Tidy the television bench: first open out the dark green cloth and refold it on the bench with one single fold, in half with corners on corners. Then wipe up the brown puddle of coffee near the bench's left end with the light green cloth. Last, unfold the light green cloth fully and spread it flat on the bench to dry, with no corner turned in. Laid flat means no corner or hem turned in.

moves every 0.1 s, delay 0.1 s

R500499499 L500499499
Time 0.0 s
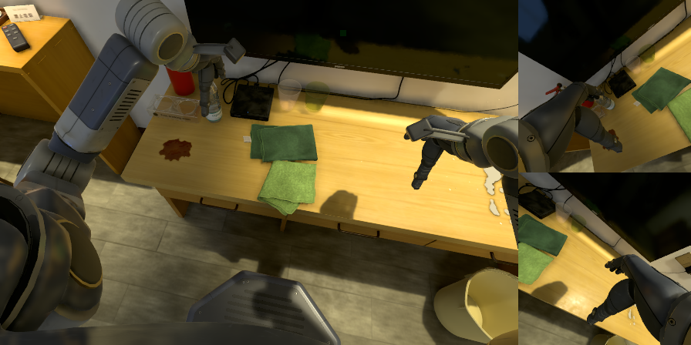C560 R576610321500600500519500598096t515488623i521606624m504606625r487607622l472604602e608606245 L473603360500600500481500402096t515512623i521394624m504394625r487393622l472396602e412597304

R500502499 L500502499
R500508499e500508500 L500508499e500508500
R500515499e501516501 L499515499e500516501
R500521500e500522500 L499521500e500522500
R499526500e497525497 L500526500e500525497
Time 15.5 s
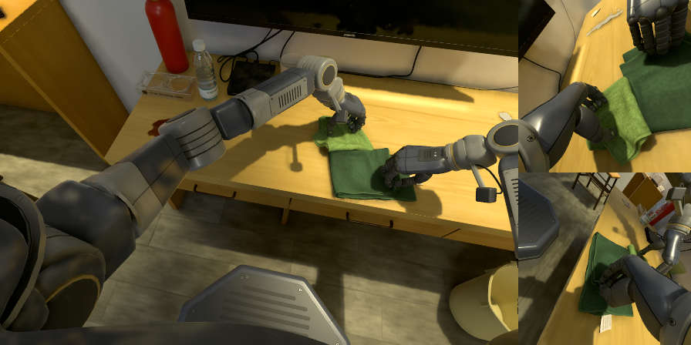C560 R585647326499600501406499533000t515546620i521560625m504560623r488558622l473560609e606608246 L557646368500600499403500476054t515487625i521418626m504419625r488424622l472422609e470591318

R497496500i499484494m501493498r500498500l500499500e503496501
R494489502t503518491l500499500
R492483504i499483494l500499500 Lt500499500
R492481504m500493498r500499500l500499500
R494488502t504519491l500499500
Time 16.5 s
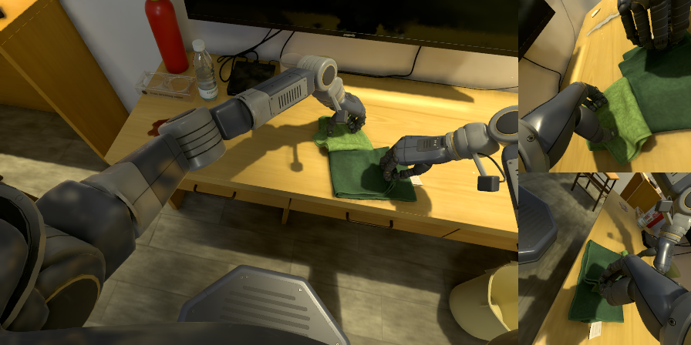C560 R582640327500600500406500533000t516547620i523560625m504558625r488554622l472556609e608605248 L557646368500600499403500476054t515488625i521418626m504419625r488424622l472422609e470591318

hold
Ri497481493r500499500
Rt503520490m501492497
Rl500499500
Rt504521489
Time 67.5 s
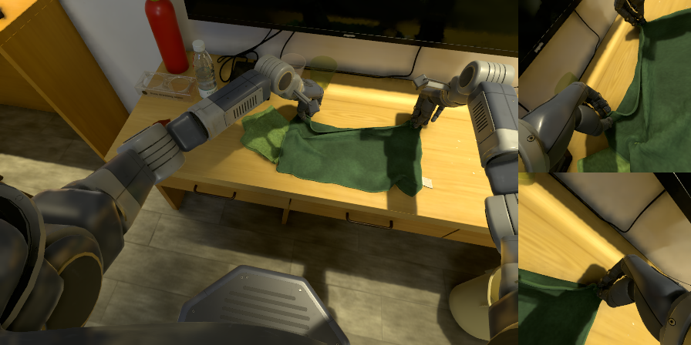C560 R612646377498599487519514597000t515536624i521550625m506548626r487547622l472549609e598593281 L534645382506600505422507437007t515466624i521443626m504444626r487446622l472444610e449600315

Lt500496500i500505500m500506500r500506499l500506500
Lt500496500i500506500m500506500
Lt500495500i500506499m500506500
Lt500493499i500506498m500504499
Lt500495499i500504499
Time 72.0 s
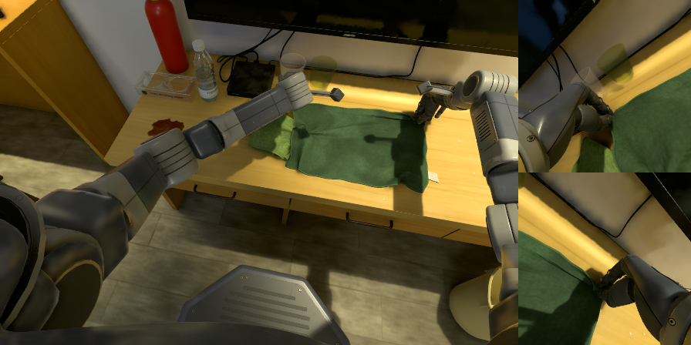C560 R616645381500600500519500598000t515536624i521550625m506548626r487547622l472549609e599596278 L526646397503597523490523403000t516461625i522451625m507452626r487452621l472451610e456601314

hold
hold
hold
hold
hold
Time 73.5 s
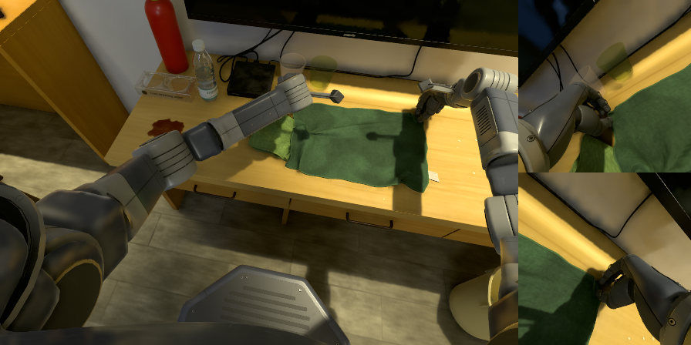C560 R617645383500600500519500598012t515534624i521560625m504561625r487559622l472560609e598594280 L525645395503597522490523403011t515466625i521440625m504440625r487441622l472439609e455602313

R496473489501499500500t500498500i500502501 L498473488499505501500i500498500m500498500l500496500
R493479482500497500500t500501500i500498500m500499500r500501500l500501500 L497479482498511501500t500499500i500501501r501500500l500499500
R490486474500496500500t500501500i500498500m500499500r500499500e511510477 L496486476497517502500t500499500i500501500m500501500
R488490468500495500500t500501500m499500500l500499500e511514471 L496491471496522502500t500499500i500502500m500502500r500501500l500501500
R488493464500494500500i500499500m500499500 L496493469495524502500t500499500m500501500e474503496
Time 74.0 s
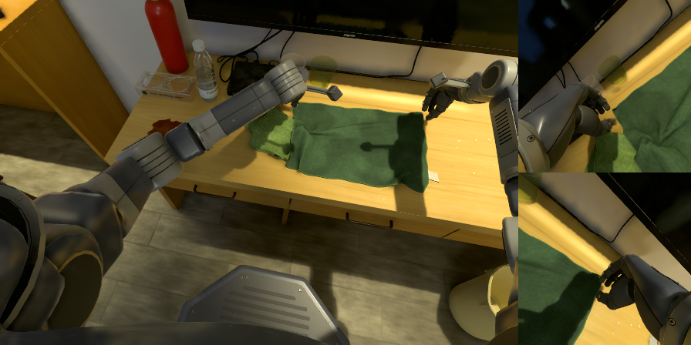C560 R614634374501600501515499599016t515531624i521562625m504562625r487563621l473565609e603596273 L524635386504598519470519407016t515469625i521438625m504438625r488437622l473435609e448603313

R488494464499493500500t500501500m500499500r500499500l500499500 L496494468495524502500i501500500r500501500l500501500e475500497
R488495464499493500500t501505498i500497499 L496494468495524502500t500499500i500501500m500501500r500501500l500501500
R488496465500494500500t500502500i500498500m500498500r500498500l500499500 L496495469495524502500i500501500m500501500r500502500l500502500
R488499466500494501500t500504499 L496499470496524502500t500495498i500503499
R489502467499494501500t500500501i500499500l500498500 L496503470497524503500t500497500i500502500m500502500r500502500l500502500
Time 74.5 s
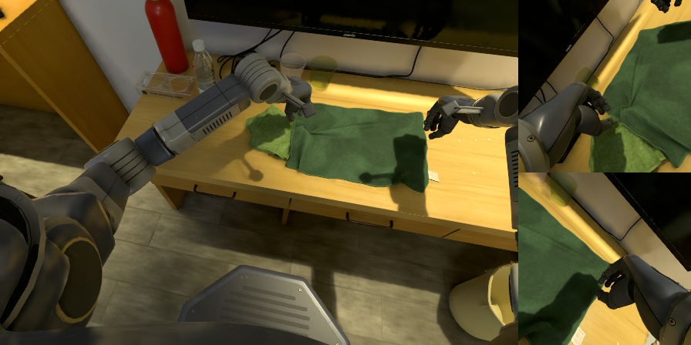C560 R608631354501600501503499600011t515534624i521560625m504560625r487561621l473563609e605605256 L522631368506599508431510429013t515467624i521439625m504439625r488439622l472437609e435604310

R489506468499494500500t500503499i500497499m500498499r500499500 L496506470498524503500t500494498i500502499m500502499
R488508469499494500500t500500501i500499500m500499500r500499500l500498500 L496507471498525503500t500500501i500501501m500503500r500502500l500502500
R488509469499494500500t500502499i500499500m500499500r500499500e490513475 L496509471498525503500t500497499i500502500m500501500e491498498
R489509470500493500500t500500501m500499501r500498500l500499500 L497509471499524503500t501490497i500505498m500503499r500502500l500502500e493498499
R489508470500493501500t500504499i500498500m500499500 L497508471499524503500t500499500i500502500m500501500e496499499
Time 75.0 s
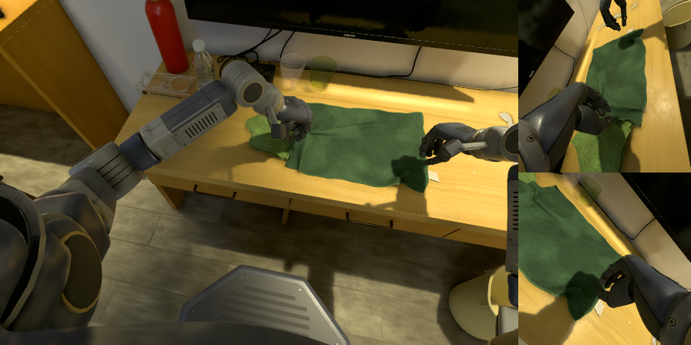C560 R602636337501600501491499600006t515537624i521558625m504558625r488559621l473561609e600614242 L520636352503600502405503468005t515462623i521443625m504442625r488442622l472440609e429605308

R490508471499494501500t500499501i500499501 L497508473498523502500t501494498i500504499m500502499e498499500
R494504482 L497505484499514501500t499505502i500499501m500500501
L498501495t500499500i500501500m500501500
Lt500506502i500498501m500499501
Ri500500499 Lt500503501m500500501
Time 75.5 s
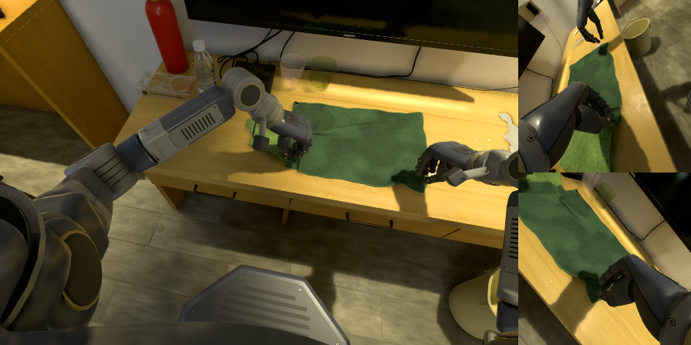C560 R599638327500600500485500599006t515536625i521557626m504558625r488558621l472560609e594619233 L519638343501600501400501493000t515459623i521445625m504444625r488443622l472441609e427604308

hold
hold
R500500499 Lm500500499
hold
hold
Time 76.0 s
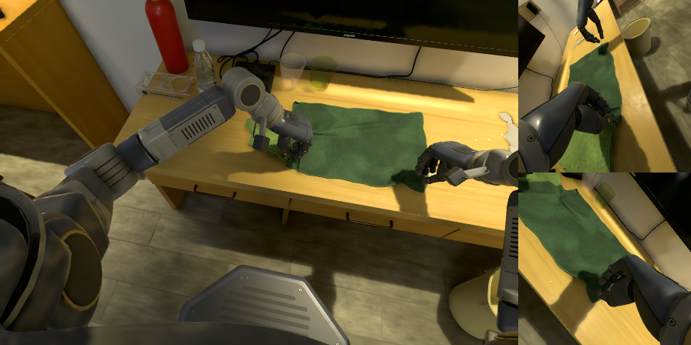C560 R599639327500600500485500599006t515536625i521557625m504558625r488558621l472560609e594619233 L519638343500600500400500493004t515462624i521443625m504444625r488443622l472441609e427604308

hold
R501508500 L500508498
R501516499 L501517497
R501517499 L501518497
R500514499 L500515498
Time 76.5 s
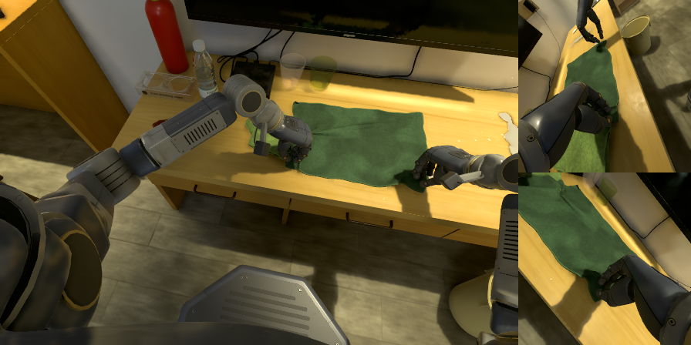C560 R600644327500600500485500599006t515536625i521557625m504558625r488558621l472560609e591621232 L520644342500600500400500493004t515463624i521443625m504443625r488443622l472441609e428607306

R500512499 L499512499
R500510499 L499510499
R501505496 L497506496
R501503492 L494505492
R501503490t499498500 L492504490t501503501
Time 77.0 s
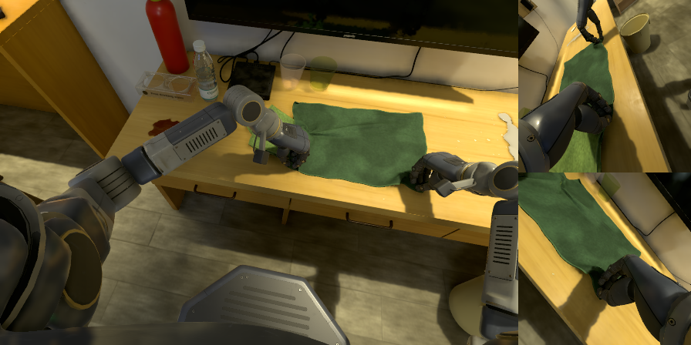C560 R600648327500600501485499599003t516539624i521557625m504558625r488558621l472560609e589622231 L519648342501600501400501493002t514460623i521443625m504443625r488443622l472441609e428609304

R502503489 L491504489
R502502488t499494501 L491504489t502505502
R501502488 L492504489t502506502i500501500
R501502489t499494502i500501501 L492504489t503506502
R501502490t500496501r500498500l500497500 L492504490t503507502
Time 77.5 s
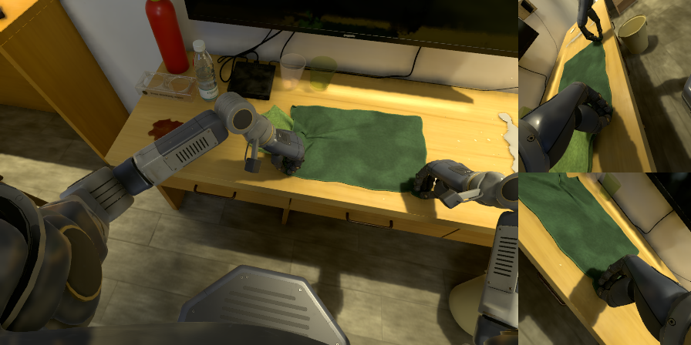C560 R601648321500600501485499599004t515538623i521557625m504558625r488558621l472560609e585624228 L516647337501600501400501493002t513460623i521443626m504443625r488443622l472441609e424611299

R501503493t501502499i500498499m500499499r500495500l500494500 L494504493t504507502
Rt501506498i500495498m500498499r500495500 Lt503507502
Rt501504499 Lt503507502
Rt501506499i499496499m500498500 Lt503508502
Lt503509502i500501499m500499500r500499500l500499500
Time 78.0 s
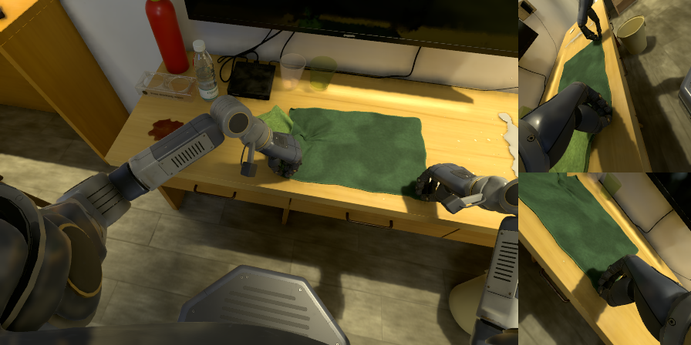C560 R601648319500600501485499599000t516542622i521555624m504556624r488553621l472554609e583625227 L514647335501600501400501493003t515461624i521443626m504443625r488443622l472441609e423612297

R501493498e507497499 L498496498e498495505
R501480499t500499500r500499500l500499500e515493501 L498482499t503510502i500500499l500499500
R502473506500501500500t500499500i500499499r500500501l500500499e521489506 L500474506500496500500t501508502i500498500m500499500r500499500l500498500
R504475515500503500500t500496501i500501500m500501500r500503500l500503500e525487513 L503475514500489499500t498499499m500499500
R507482524500504500500t500491502i500505501m500505501r500508500l500507500e525486519 L505482523500482499500i500496501m500497501r500497500l500497500
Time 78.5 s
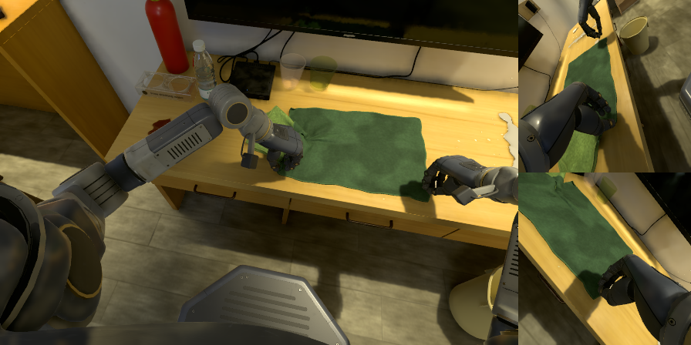C560 R602640321500600500486500599000t515543622i521555624m504555624r487552622l472554609e589622228 L514640337501600501401501488014t518471626i521443625m504442625r488441622l472439609e422609300

R508488531500505500500t500493502i500504501m500503501r500506500e524485524 L507487531501477498500t498495498i500499500m500499500r500499500l500499500
R510489535501506499500t500491501i500506501m500506501r500508500l500507500e522484527 L508489535501475498500t499501499i500496500m500496500r500496500l500496500
R510489536501507499500t500497500i500502500m500502500r500502500l500503500e518483528 L508490535501475498500t499500500i500499500m500499500r500499500l500499500
R510490536501507500500t500494500i500505500m500505500r500506500l500506500e515482530 L507491535501475498500t500504500i500495500m500495500r500495500l500496500
R510492537501507500500t500499500i500502500m500501500r500501500l500502500 L507492535501474498500t500501500i500499500m500499500r500499500l500499500
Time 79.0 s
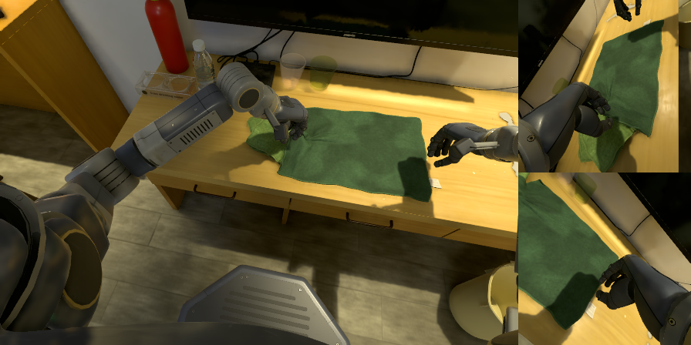C560 R607633339500600500497500600014t515533624i521561625m504561625r488561622l472563609e602613241 L518633354503600502415504447014t515468624i521439625m504439625r487438622l472436609e427606306

R510497538501507500500t500495500i500505500m500505500r500505500l500505500 L508496535502474498500t500504500i500495500m500495500r500496500l500496500
R510501539500507500500t500499500i500501500m500501500r500501500l500501500 L508501536503474499500t500501500i500499500m500499500r500499500l500499500
R510504540500507499500t500495500i500504500m500505500r500505500l500505500 L508505536503474499500t500505500i500496500m500496500r500496500l500496500
R509506541501507499500t500499500i500501500m500501500r500501500l500501500 L508507535502475499500t500501500i500499500m500499500r500499500l500499500
R510507541501507499500t500495500i500504500m500504500r500504500l500504500 L508507536502475499500t500505500i500496500m500496500r500496500l501496500
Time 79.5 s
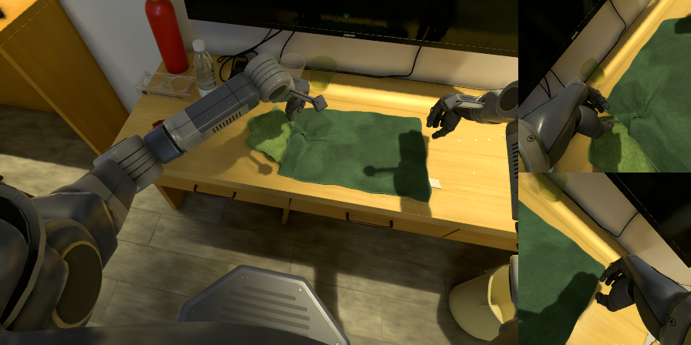C560 R613633361500600500510500599024t515527624i521566625m504567625r487567622l472569609e605604259 L523633375503600507451507413024t515473624i521434625m504434625r487433622l472431609e439603312

R510507541501507499500l500503500e495478536 L508507536503474499500e532486512
R507504530501506500500t500497500 L506505526503481499500i500497500r500497500l500497500
R503501512 Lt500501500m500499500
L499500501501498500500
hold
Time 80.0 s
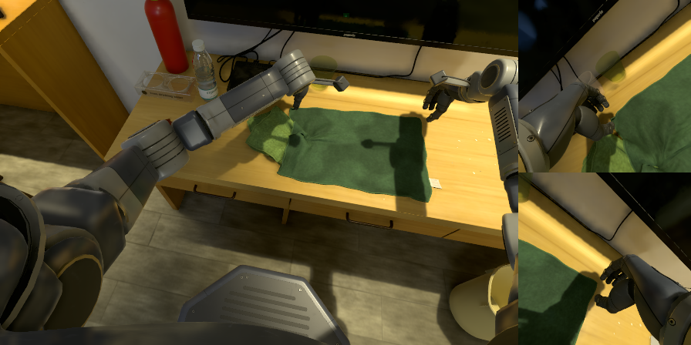C560 R616636376500600500519500598031t515524624i521569625m504570625r487570622l472572609e603595274 L526636388502599510480511403031t515476624i521430625m504430625r487430622l472428609e451598316

hold
hold
hold
hold
hold
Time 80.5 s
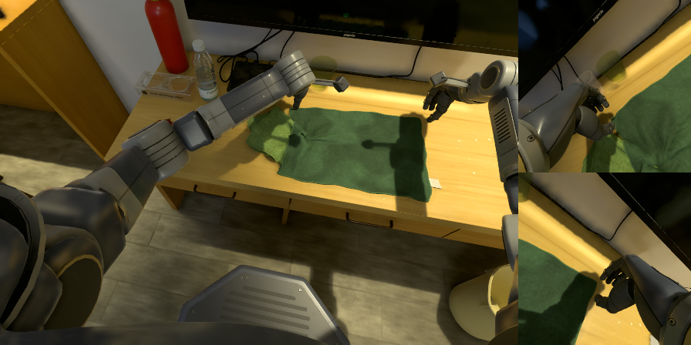C560 R616636376500600501519499598031t515524624i521569625m504570625r487570622l472572609e603595273 L526636388502599511481511402031t515476624i521430625m504430625r487429622l472428609e452598316

R498510506t500501500i500499500m500499500r500499500l500499500 L498510501498500500500t500499500r500502500l500502500
R496520512t501506499i500497499m500498499r500498500l500498500 L497520503497500500500t501495500i500502500m500502500
R495522512t500502500i500499500m500498500 L498522503498500500500t500498500
R497518507t500504500i500498500m500499500 L499519502499500500500t500494499i500503500
R499515503t500508498i500496499m500498499 L500515500t500501500i500501500
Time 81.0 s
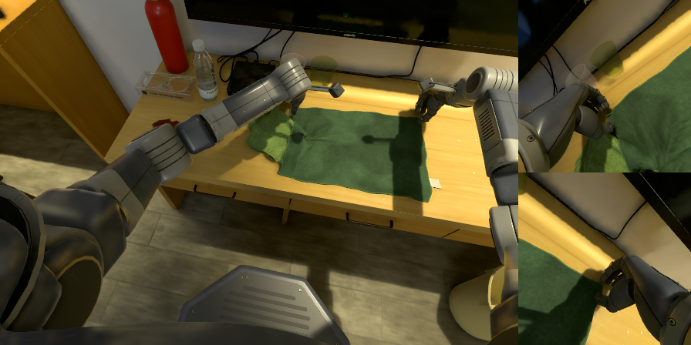C560 R615644381500600500519500598026t515527624i521568625m504568625r487568622l472570609e600595277 L525644389502600507481508402026t515473624i521432625m504432625r487431622l472429609e453600315

R499512500t500499500i501500500m501500500 L500513499
R499507499t500496501i500502501m500501501 L499508499
Rt500494502m500501501
Rt500494501 Lt501503501
Rt500499501i500495500m500495500r500495500l500496500 Lt500499501i500504500m500504500r500504500l500504500
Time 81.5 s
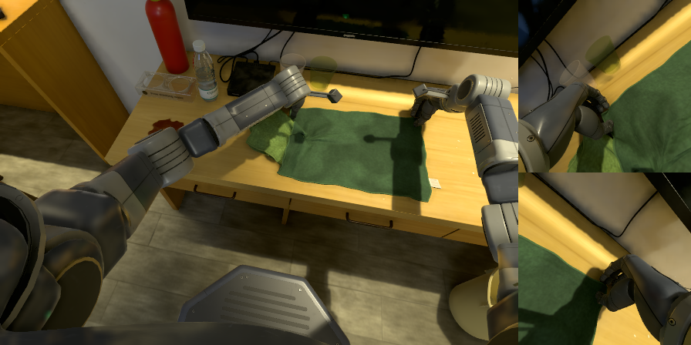C560 R615648382500600501519499598023t515530624i521568626m504568626r487568622l472570609e598596279 L525648390502600507481508402025t515472624i521433625m504432625r487431622l472429609e454601315

Rt500502501i500494500m500494500l500495500 Lt500498501m500505500r500505500l500505500
Ri500493500m500494500r500494500l500495500 Li500505500m500505500r500505500l500505500
Rt500503501i500493500m500494500r500495500l500495500 Lt500496500i500505500m500505500r500505500l500506500
Rt500504500i500493500m500494500r500495500l501495500 Lt501496500i500505500m500505500r500505500l500505500
Rt500506500i500493500m500494500r500494500l501495500 Lt501496500i500505500m500505500r500505500l501506500
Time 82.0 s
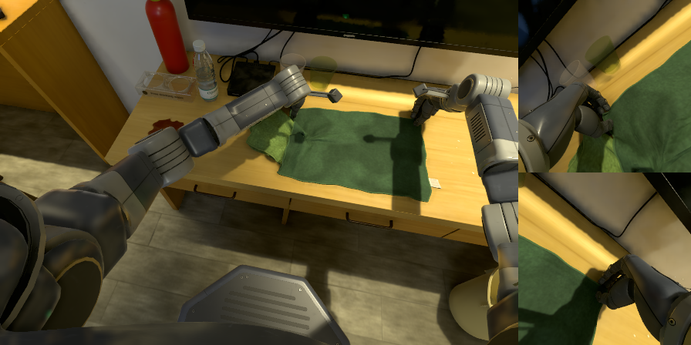C560 R615647382500600501519499598013t515531625i521559626m504559626r487560622l472563609e598596279 L525647390502600507481507402016t514470624i521439625m504439625r487438622l472437609e454601315

Rt500507499i500493499m500494499r500494500l500495500 Lt501496500i500505500m500505500r500506500l501506500
Rt500507500i500492499m500494500r500494500l500495500 Lt501496500i500505500m500505500r500506500l500506500
Ri500493499m500495500r500494500l500495500 Lt501495500i500506500m500505500r500506500l500505500
Rt500502499m500495500r500494500l500495500 Lt500495500i500506500m500506500r500506500l500505500
Rt501511497i500495498m500497499r500495500l500493500 Lt500495500i500507499m500506500r500506500l500506500
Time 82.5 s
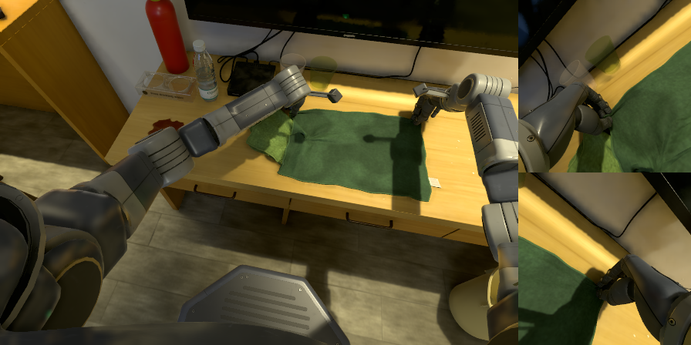C560 R615647382500600501519499598001t514535626i521550626m504551626r487551622l472555609e598596279 L525647390502600507481508402004t515465624i521446626m504447626r487448622l472446609e454601315

Rt502524492i499490496m500494497 Lt500498499m500504499
Rt504535485i498485493m501492495 Lt502485495i499510496m501506497
Rt505538482i498483492m501491495 Lt503473489i498515494m501509495
R500503498i497482491 L498504499t505465484i497518492m501511494
R500498498 L498499499
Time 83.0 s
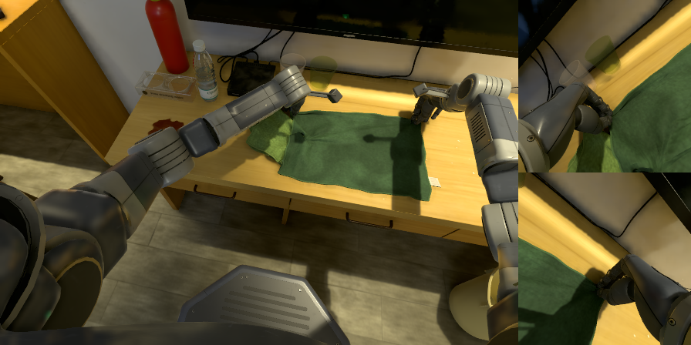C560 R615647382500600501519499598000t514537625i521549625m504549625r487547622l472549609e598596279 L525648390502600507481508402000t515462624i523452625m504449626r487453622l472451609e454601315

R500492497 L498493498
R499487496 L498487498t505468484i497516492m502512494
R499484495 L498484497
R499484496 L499485497
R498486497 L499487497
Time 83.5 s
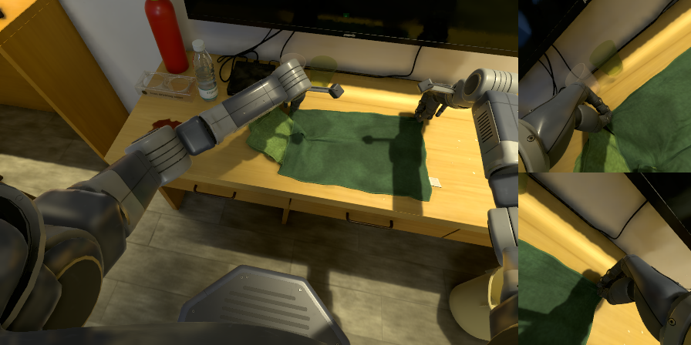C560 R615642380500600501519499598000t515539625i522550626m504549625r487547622l472549609e600596277 L525642388502600507481507402000t514459624i521453624m508447627r487453622l472451609e453600315

R499491498 L499491498i498516492
hold
hold
R499499499
hold
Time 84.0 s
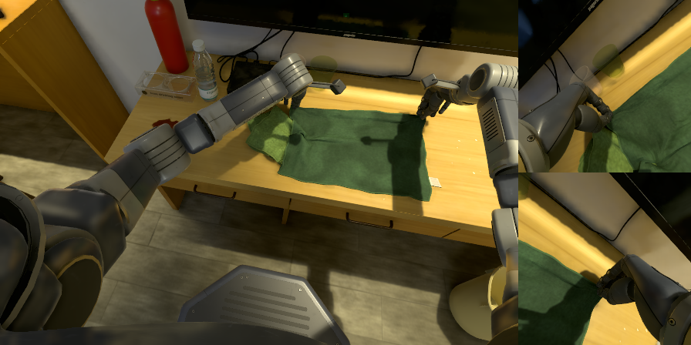C560 R615640379500600500519499598000t515539625i522550626m504549625r487547622l472549609e600596276 L525640388502600507481507402000t515459624i521454624m509447628r487453622l472451609e452600315

hold
hold
hold
hold
hold
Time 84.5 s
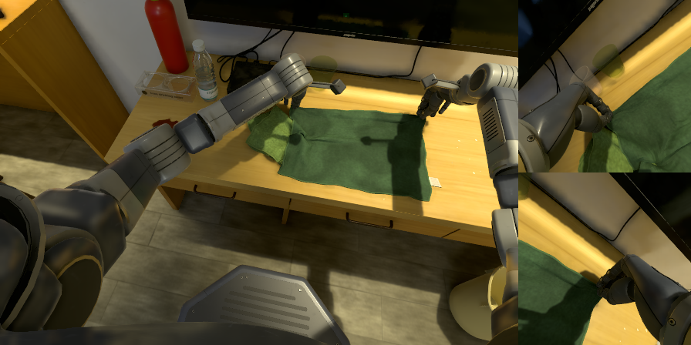C560 R615640379500600501519499598000t515539625i522550626m504549625r487547622l472549609e600596276 L525640388502600507481507402000t515459624i521454624m509447628r487453622l472451609e452600315

R498489492 L498490494499500500500e497496503
R497479484 L496480488498500501500e494494504
R496475479 L495477485498500501500
R495477478e510501485 L495479483497500500500
R494481474 L494482480497500500500
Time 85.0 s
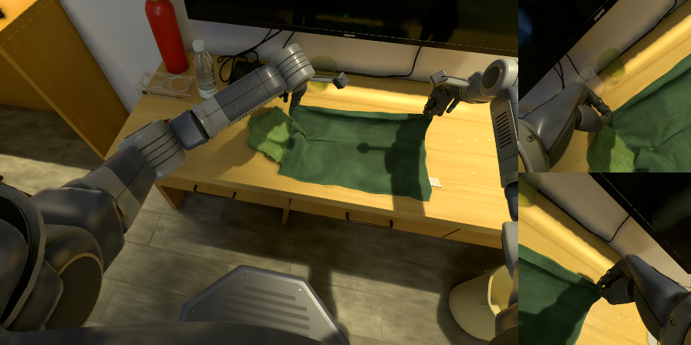C560 R613631372500600501519499598000t515539625i522550626m504549625r487547622l472549609e603597271 L523632383501600505481505402000t515459624i521454624m509447628r487453622l472451609e450598316

R493484469 L493485476498500501500
R492486466 L493488473498500501500
R492489464 L493490472498500501500
R491495463 L493494470
R491500463e498515473 L492499469499500500500e490509493
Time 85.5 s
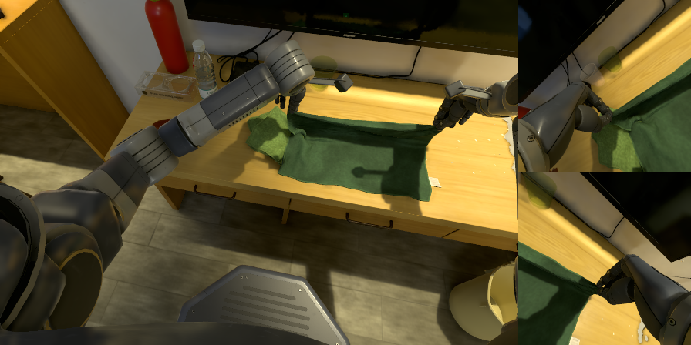C560 R610624355500600501519499598000t515539625i522550626m504549625r487547622l472549609e606603258 L520625369500600501481501402000t515459624i521454624m509447628r487453622l472451609e446601315

R492504463e496515472 L492504468
R492508464 L493507469
R492513466 L493511470
R493518467 L493516472
R494521470 L494520474
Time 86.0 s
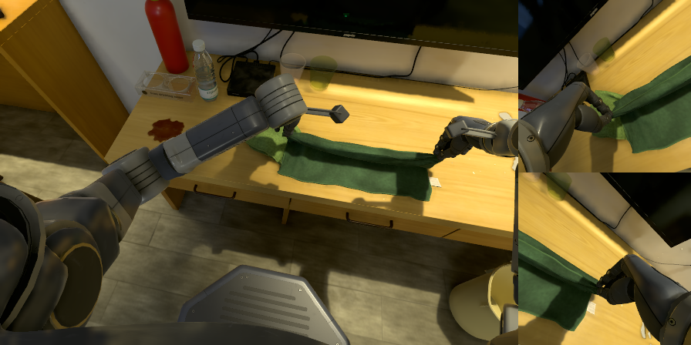C560 R606629335500600501519499598000t515539625i522550626m504549625r487547622l472549609e601613242 L516629352500600501481501402000t515459624i521454624m509447628r487453622l472451609e441608308

R494522472 L495522476
R494522477e475515479 L495522480e492513483
R495520482 L496520484
R497519486 L497519487
R497517489 L497517489
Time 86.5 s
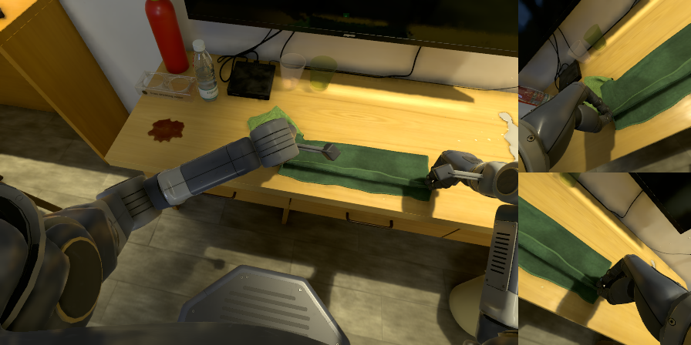C560 R603641322500600501519499598000t515539625i522550626m504549625r487547622l472549609e587623229 L514641341500600501481501402000t515459624i521454624m509447628r487453622l472451609e437616298

R498510493 L498510494
L499503498
hold
hold
hold
